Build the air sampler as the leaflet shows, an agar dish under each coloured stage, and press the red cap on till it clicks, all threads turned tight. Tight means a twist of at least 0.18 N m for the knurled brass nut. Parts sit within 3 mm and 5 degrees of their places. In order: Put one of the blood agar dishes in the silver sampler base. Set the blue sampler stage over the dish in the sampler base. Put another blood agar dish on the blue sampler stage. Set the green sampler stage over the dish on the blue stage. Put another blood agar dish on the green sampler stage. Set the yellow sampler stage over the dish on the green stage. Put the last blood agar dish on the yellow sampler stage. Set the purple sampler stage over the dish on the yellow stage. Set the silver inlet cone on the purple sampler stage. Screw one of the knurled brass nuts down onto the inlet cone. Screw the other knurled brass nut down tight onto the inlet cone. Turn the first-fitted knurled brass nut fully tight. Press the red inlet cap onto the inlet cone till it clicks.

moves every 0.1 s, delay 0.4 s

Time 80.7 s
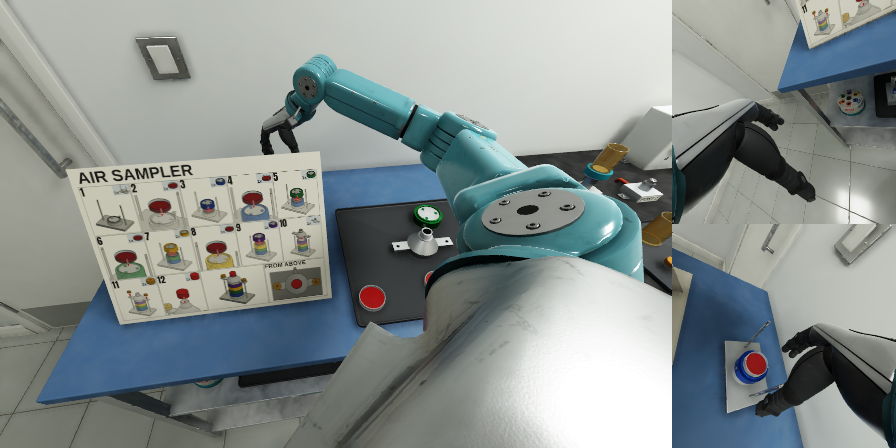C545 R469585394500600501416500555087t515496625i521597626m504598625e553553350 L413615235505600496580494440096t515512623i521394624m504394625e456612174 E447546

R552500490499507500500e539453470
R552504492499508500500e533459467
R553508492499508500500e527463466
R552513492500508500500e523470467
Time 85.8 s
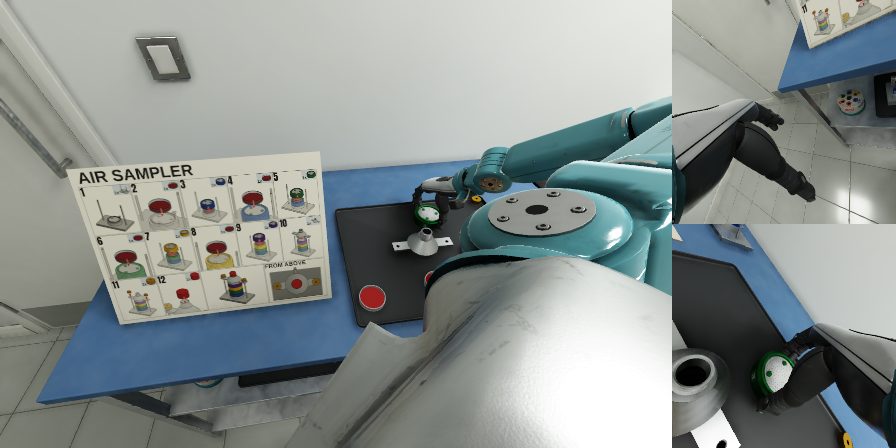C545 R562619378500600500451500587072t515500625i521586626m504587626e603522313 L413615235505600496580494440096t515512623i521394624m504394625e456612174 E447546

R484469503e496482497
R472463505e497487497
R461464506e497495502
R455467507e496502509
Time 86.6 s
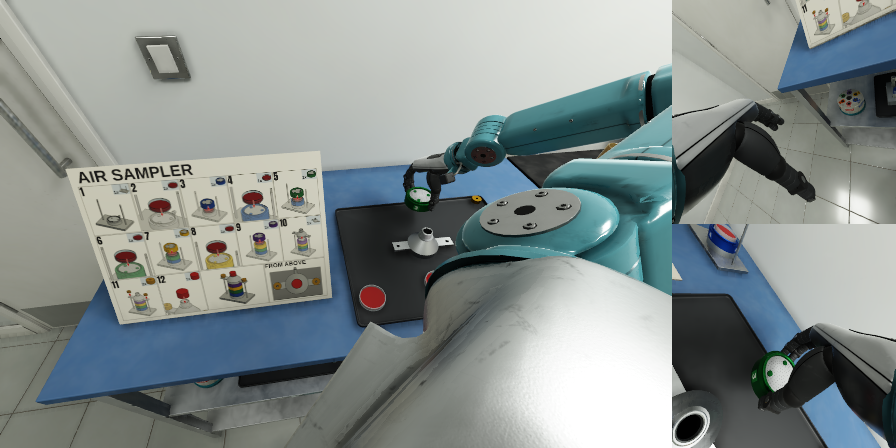C545 R551603380501600500451500587068t515502625i521585625m503585625e602515313 L413615235505600496580494440096t515512623i521394624m504394625e456612174 E447546

R448478509500497501500
R448480509500493501500
R447483509500488500500
R446486509500484500500
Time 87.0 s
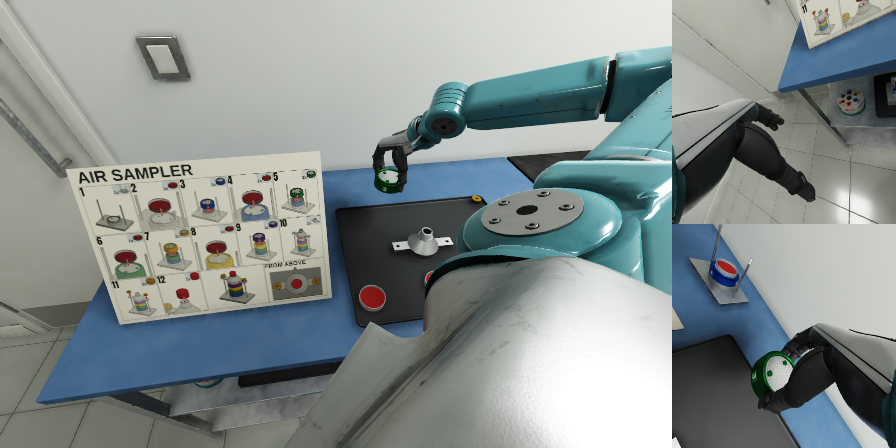C545 R530591384501600500451500587068t515502625i521585625m503585625e597520322 L413615235505600496580494440096t515512623i521394624m504394625e456612174 E447546

R446488510500483500500
R445490510501483501500
R444493509501483501500
R444495509501483500500e448522520
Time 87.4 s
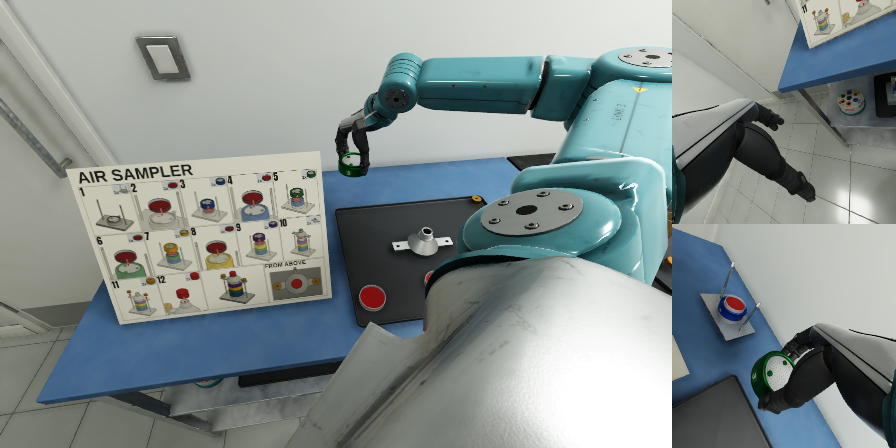C545 R507583387500600500443501582068t515502625i521584625m503585625e587530335 L413615235505600496580494440096t515512623i521394624m504394625e456612174 E447546

R445498510500483500500e445516516
R446501509500484500500
R454505507501488500500
R465507506501492500500
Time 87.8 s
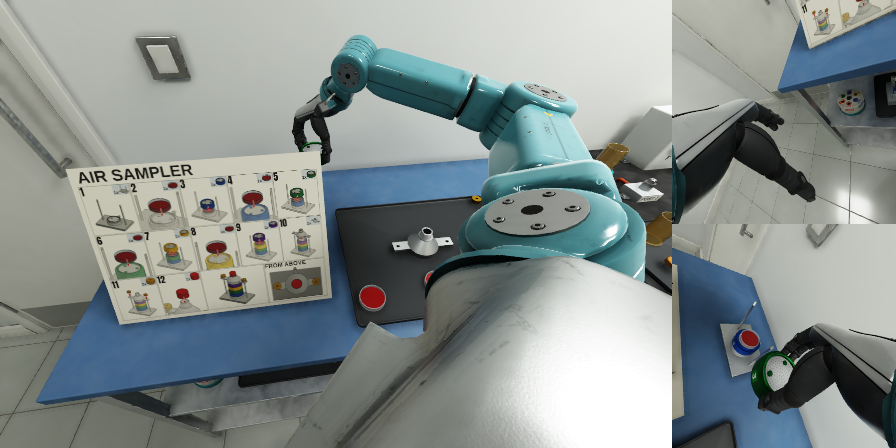C545 R483579391500600500424500565068t515502625i521584625m503585625e568543347 L413615235505600496580494440096t515512623i521394624m504394625e456612174 E447546

R479508504
R490508502
hold
R500501500
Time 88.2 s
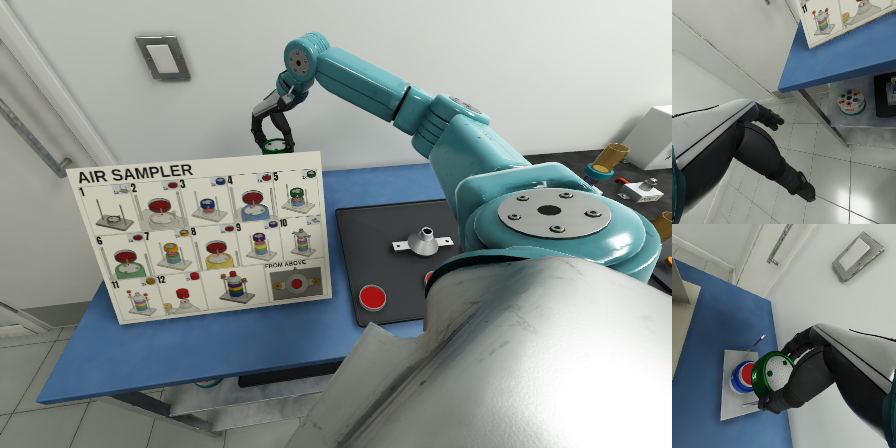C545 R461579395501600499411501546067t515502625i521584625m503585625e544548352 L413615235505600496580494440096t515512623i521394624m504394625e456612174 E447546

hold
hold
hold
R499510500
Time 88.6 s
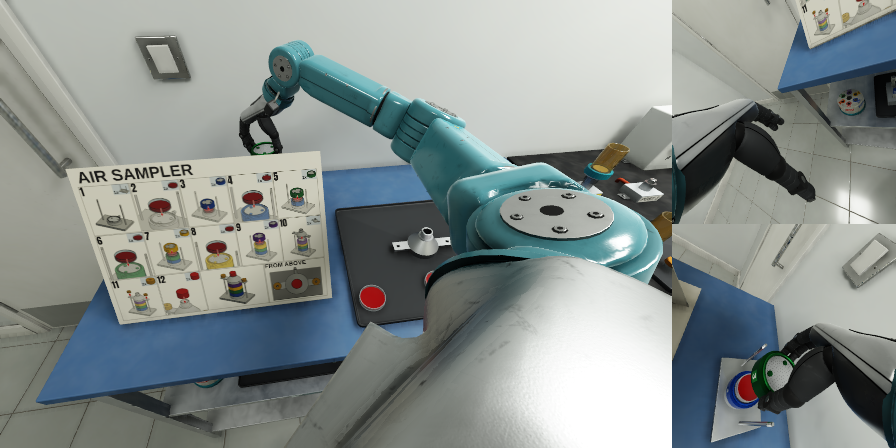C545 R455582396501600500410501543067t515502625i521584625m503585625e538550352 L413615235505600496580494440096t515512623i521394624m504394625e456612174 E447546

R499521500
R499530500501500500500
R499533500
R500535499
R500534500
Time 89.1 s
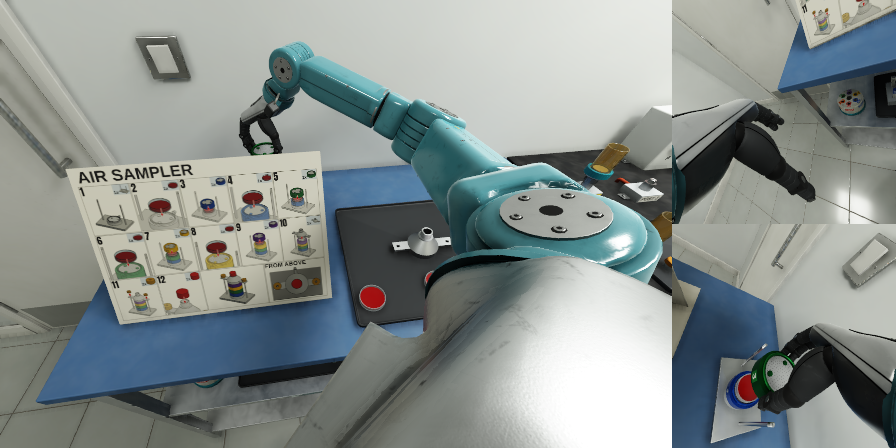C545 R455583396500600500410500543067t515502625i521584625m503585625e538550352 L413615235505600496580494440096t515512623i521394624m504394625e456612174 E447546

R500526500
R500517500
R500511500
R500507500
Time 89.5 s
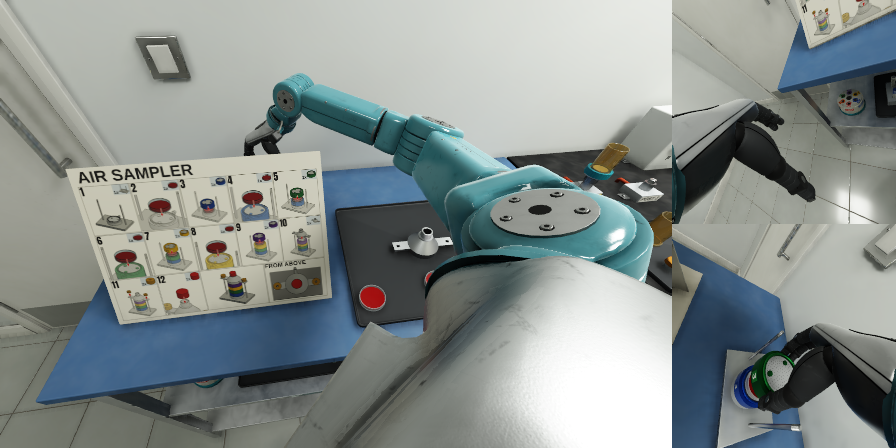C545 R455597396500600501410500543067t515502625i521584625m503585625e539556351 L413615235505600496580494440096t515512623i521394624m504394625e456612174 E447546

R500503500t499515500m501495499
hold
hold
hold
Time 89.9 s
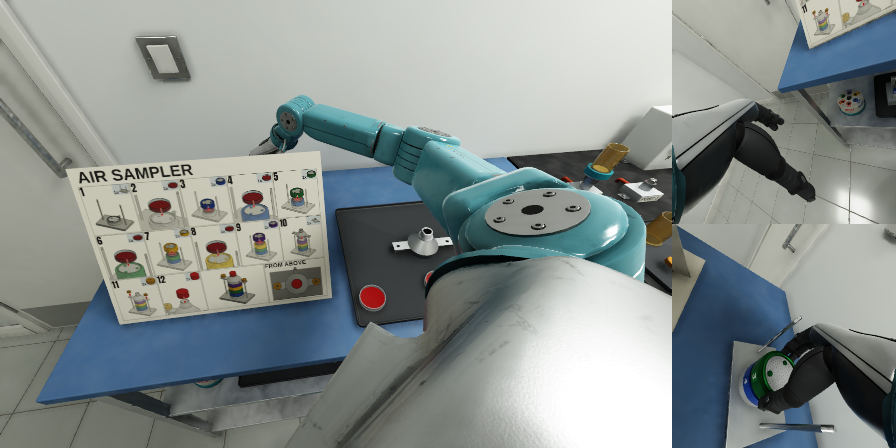C545 R455606396500600501410500543067t515502625i521584625m503585625e539559350 L413615235505600496580494440096t515512623i521394624m504394625e456612174 E447546

hold
Rt501507501i500495500m500497500
Rt501500500i500500501m500499500
Rt500499500i500501500m500501500
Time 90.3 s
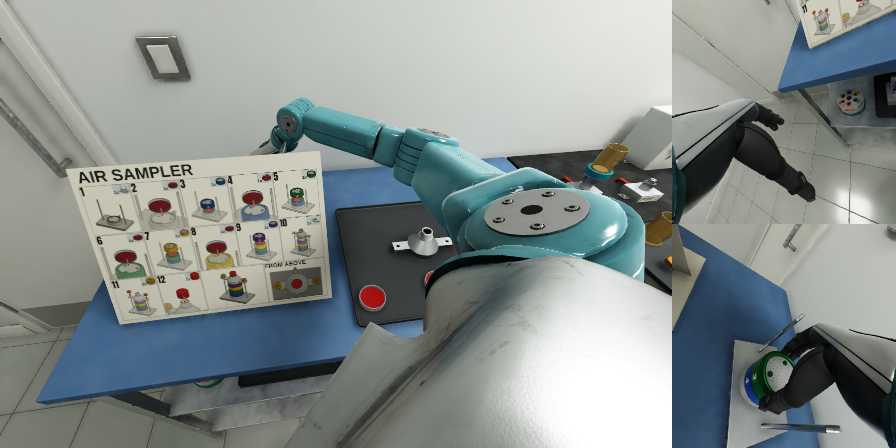C545 R455607396500600501410500543067t514502625i521584625m504585625e539559350 L413615235505600496580494440096t515512623i521394624m504394625e456612174 E447546

Rt500499500i500502500m500502500
Rt500499500i500502499m500503500
Rt500498500i500503500m500503500
Rt500495500i500509500m500509500
Rt500496500
Rt501499500
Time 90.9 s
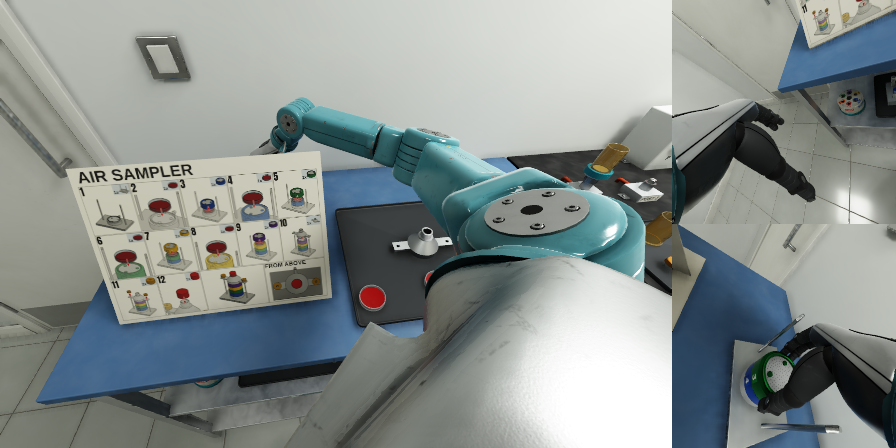C545 R455607396500600501410500543072t514500625i521587625m504587625e539559350 L413615235505600496580494440096t515512623i521394624m504394625e456612174 E447546

Rt501502500
R500495500
R500487500
R500478500e501489503
R500472500e501486504
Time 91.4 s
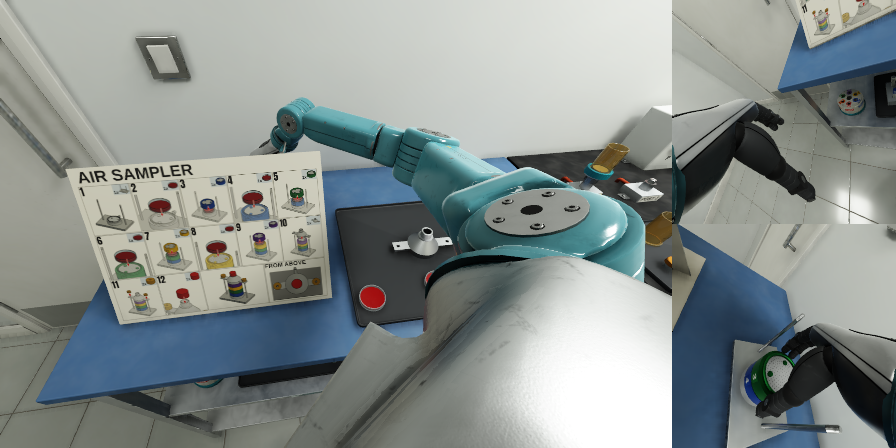C545 R455607396500600501410500543085t515495625i521595625m504595625e539559350 L413615235505600496580494440096t515512623i521394624m504394625e456612174 E447546

R500469499
R502468499
R510468496
R522471489500499500500
